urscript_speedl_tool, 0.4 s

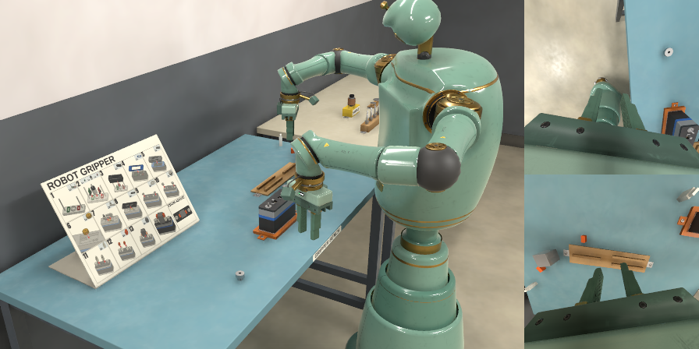R 87 664 1808, 0 100 1, -16 1 -99, 32. L 100 670 1153, 0 100 0, -61 0 79, 34. Base. Camera 845, -1 41 91, 100 2 0

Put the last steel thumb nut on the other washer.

speedl(in_tool([0.000, 0.000, 0.000, 0.00, 0.00, 0.00]), a=5) # right
rq_move(180) # right
speedl(in_tool([0.105, 0.161, 0.109, 0.00, 0.00, -0.40]), a=5) # left
rq_move(154) # left
set_base([0.000, 0.000, 0.000])
